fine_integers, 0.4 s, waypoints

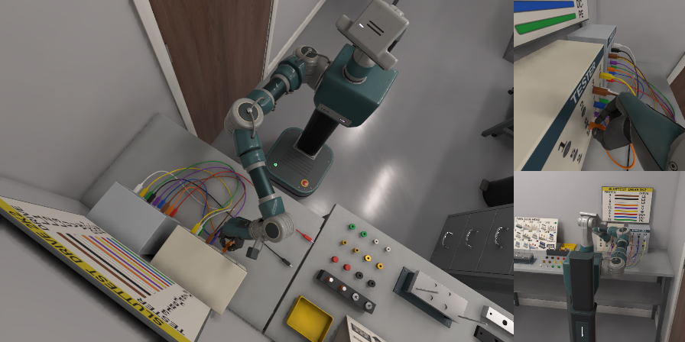R 710 -43 125, 56 5 -83, -3 -100 -8, 0, tips 14 37 123, 16 57 125, 7 45 63, -10 43 56, -22 41 51. Base. Camera 704 -1 1003, -28 -11 -95, -55 83 6
70977,-4257,12522,-29353,809,-9001,0,1401,3697,12321,1595,5727,12483,679,4516,6266,-1035,4268,5581,-2180,4143,5098,0,0,0

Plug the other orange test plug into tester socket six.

72073,-4131,12421,-29321,773,-9042,34,2116,7291,10364,2401,2193,10379,675,4518,6259,-1059,4301,5560,-2137,4138,5093,2,7,2
